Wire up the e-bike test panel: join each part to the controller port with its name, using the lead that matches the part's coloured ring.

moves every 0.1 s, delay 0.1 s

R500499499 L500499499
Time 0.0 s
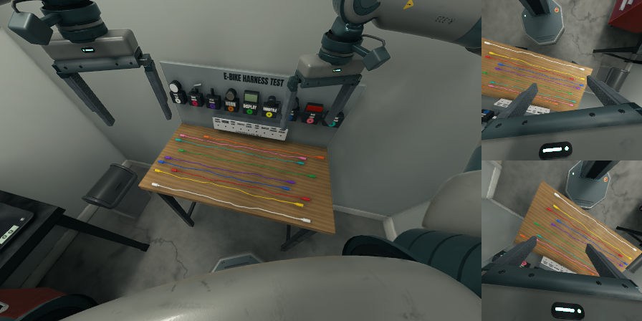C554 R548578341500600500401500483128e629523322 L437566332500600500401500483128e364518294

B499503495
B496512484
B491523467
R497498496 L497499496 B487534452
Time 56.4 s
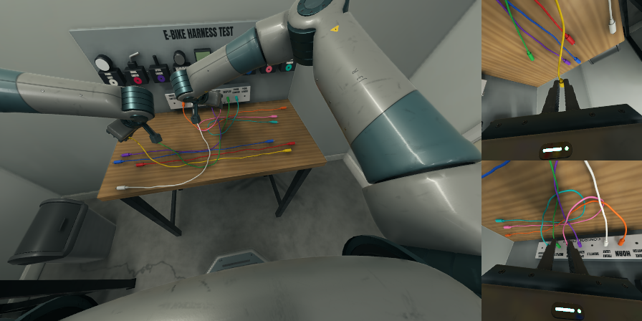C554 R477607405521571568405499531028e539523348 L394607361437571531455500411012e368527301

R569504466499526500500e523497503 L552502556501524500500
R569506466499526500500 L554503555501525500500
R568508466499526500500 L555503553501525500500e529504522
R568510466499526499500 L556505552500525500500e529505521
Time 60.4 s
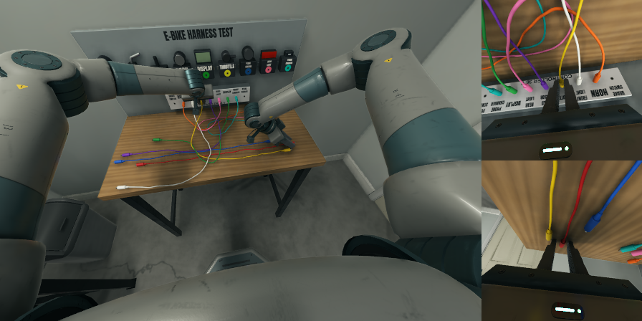C554 R559636377569570517476500597028e580539352 L450619432487573568402500482012e405541328

hold
R500500502
R500501503
hold
R500501501
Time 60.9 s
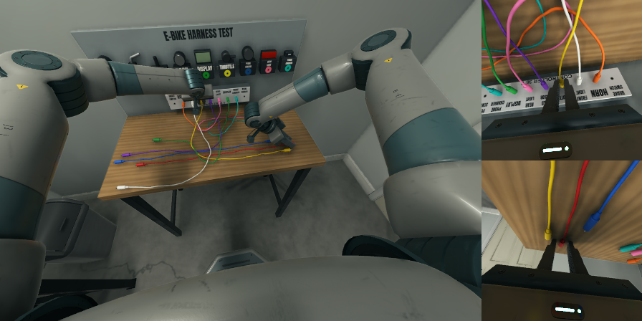C554 R559636377569570517476500597028e580540352 L450619432487573567402500482012e405541328

hold
hold
R500500499500500501472 L498498505
L499499499
R500500499 L499499497
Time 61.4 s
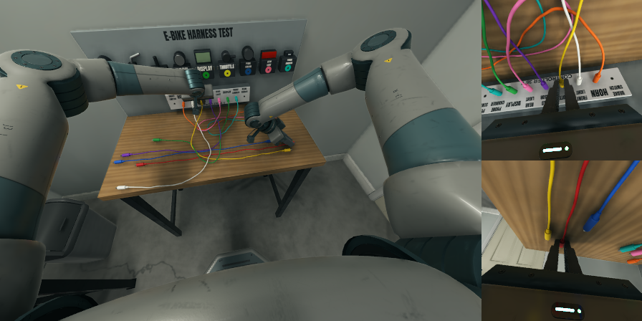C554 R559636377569571517476500597012e580540351 L450619431487573568402500482012e405541327

Le498500499
L500498498
hold
hold
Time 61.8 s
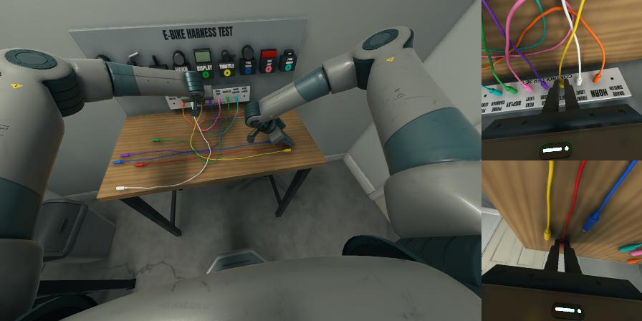C554 R559635376569571517476500597012e581539350 L451619430487571569402500482012e404540326

hold
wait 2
R499489498500498500500e500490499 L500498498500500500516
R498477499500496500500
R492459501500491500500 L500497497
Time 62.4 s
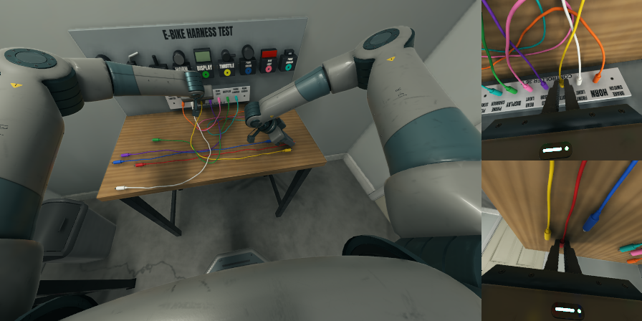C554 R559634376568571518475500597012e581536349 L451618430487571569402500482028e404539325

R483449503500487500500 L499496496
R471446506500483500500 L499490492
R459449509500482499500 L497484486
R447458512500481499500 L490475475
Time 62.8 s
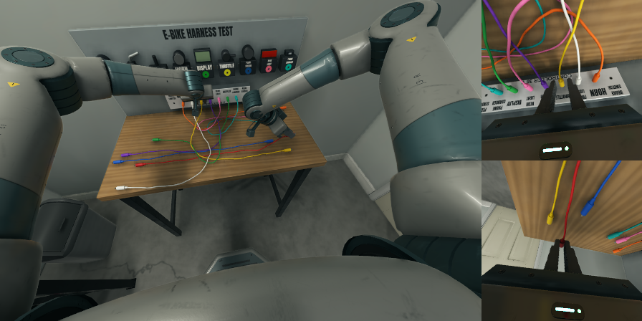C554 R553618377564571528461499592012e580524348 L450617429487571570402500482028e402538325

R439468514500481499500 L480471464500499500500e469475483
R434478515500481500500 L469471457500498500500e460474477
R431486516500481500500 L461476454500498500500e456477473
R430492516500480500500 L456481454500497500500e454483470
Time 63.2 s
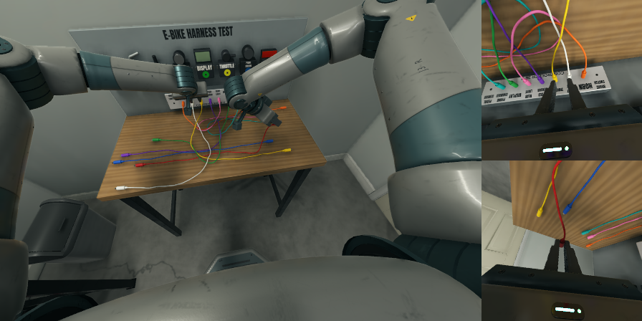C554 R533608382558571541442500581012e566519348 L444608418486570570402500481028e390529318

R430496517501480500500 L453485454e453487467
R430498517501480501500 L452488454499498500500e453490464
R431500516501480501500 L451490454499498500500e453492461
R430500516500480501500 L451489455499498500500e455494459
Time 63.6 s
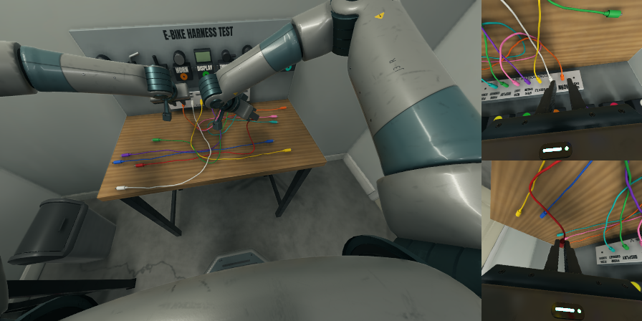C554 R510607388547571553425500567012e551520349 L429603403485570569402500478028e374525306

R430500516500480501500 L451490455500497500500e457495457
R430501517500480501500 L452489456
R431501517501480501500 L452490455500498500500
R431502517501480500500 L453489456499498500500
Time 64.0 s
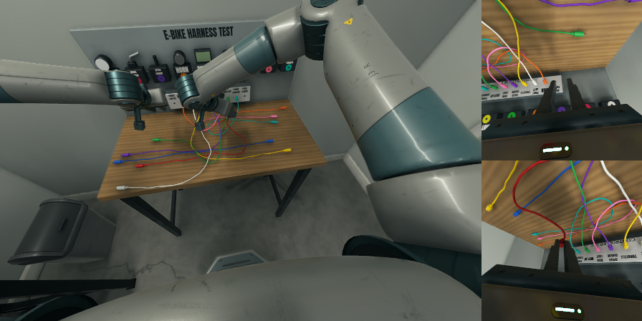C554 R487608394534571562412500548012e538522348 L413600389483570569403501476028e359524290

R431502517501480500500 L453489456499497500500e464502448
R431503517500480501500 L455490457e468501447
R431503517500479501500 L458491460500498501500
R431504518500479501500 L464492465500498501500
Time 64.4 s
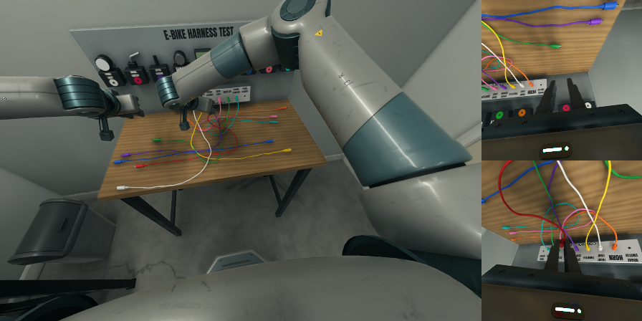C554 R466609400522571567405501530012e529525346 L399597376482571568403501474028e350524276

R431505519501479501500 L471493472
R432507521501480501500 L479494479
R434509523501480501500 L486496486
R439511526501481501500 L493497492
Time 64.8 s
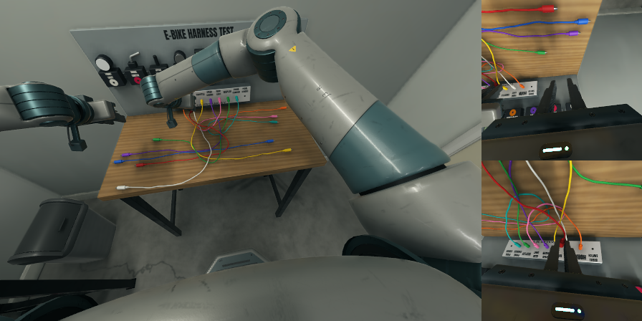C554 R443611406506571570400501508012e517531343 L388595366481570568404500472028e343527262

R446512528501482501500
R458513529501486501500
R470513527501489501500
R483511522
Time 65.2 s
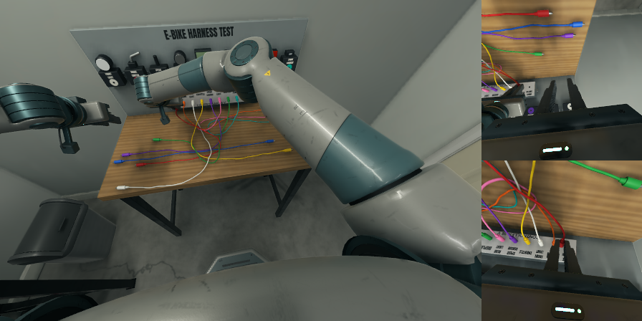C554 R422616416491571570401501486012e504544338 L386595364480571568404500472028e342527259

R492508515
R498504508
R501501503
hold
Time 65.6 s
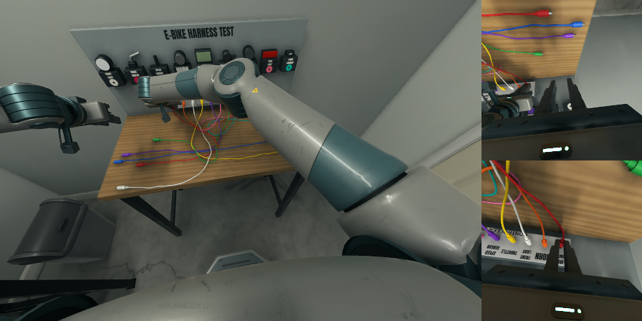C554 R419618421487571570402500482012e501549336 L386595364480571568404500472028e342527259

hold
hold
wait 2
R503498497
R503497497
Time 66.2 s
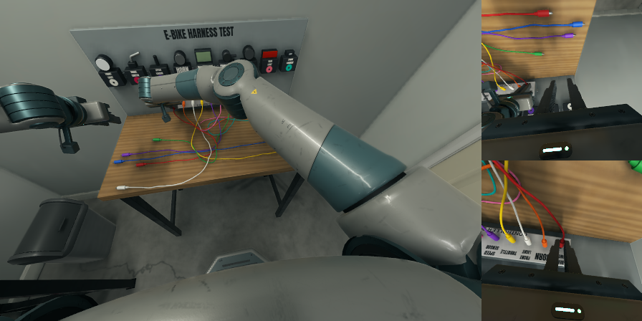C554 R419619421487570570402500482012e501549336 L386595364480571568404500472028e342527259

L502498500
hold
hold
L501499499
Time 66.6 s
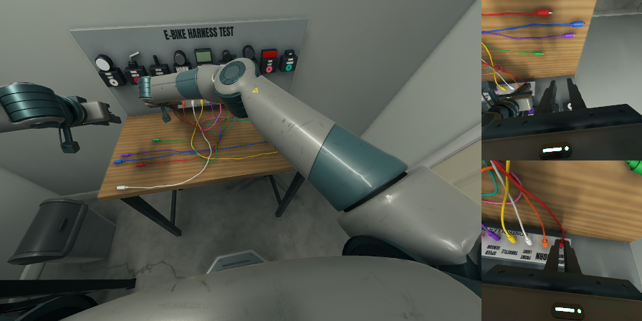C554 R419618421487571570402500482012e502548337 L386595365480571568404500472028e342527259

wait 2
R501499502
R500499506
R499499510
R496497512500499501500
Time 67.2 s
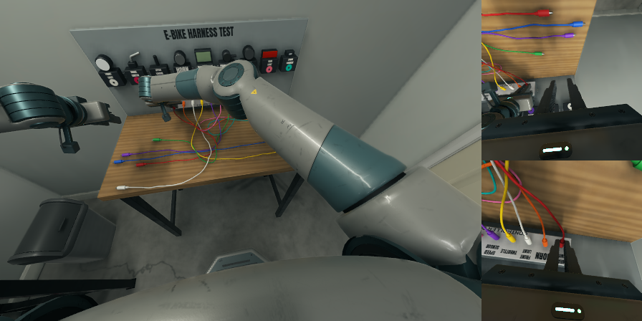C554 R419618423487571570402500482012e500550336 L386595365480571568404500472028e342527259

R490492510501498502500e482523487
R491492511e483532486
R498496514502499501500e485535486
R502501514e491528491
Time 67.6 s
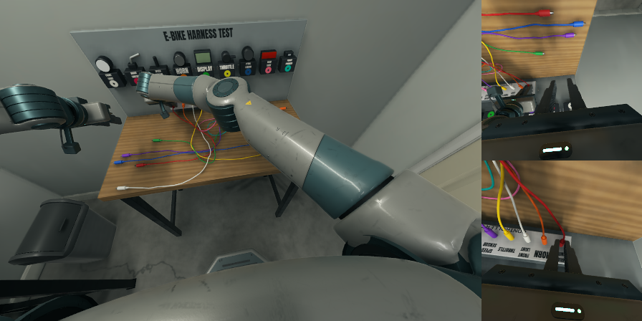C554 R417619425489573568401500483012e494559332 L386595365480570568404500472028e341528260

Re495516495
hold
hold
R500501511503499502500
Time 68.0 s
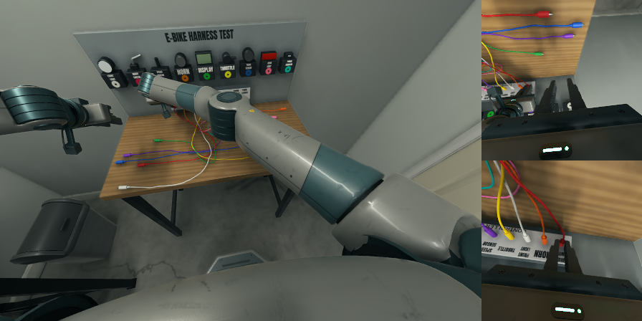C554 R418620427488572568402501482013e494563332 L385596366480570568404500472028e341528261

R500500510
hold
hold
hold
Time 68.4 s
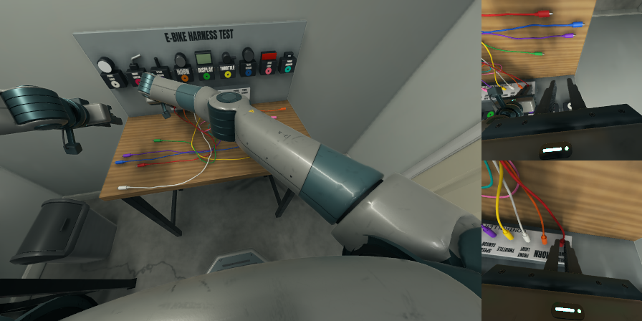C553 R417620427488572568402500483012e494563332 L385596366480570568404500472028e341528262

R501499504
R502498498
R502498497
hold
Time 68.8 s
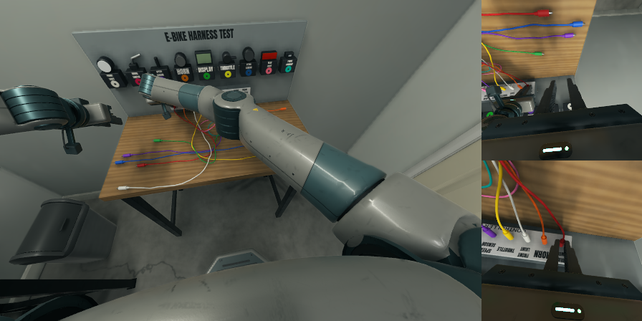C554 R418619426488571569402500482012e497563333 L386596365480571568404500472028e342528260

hold
hold
hold
hold
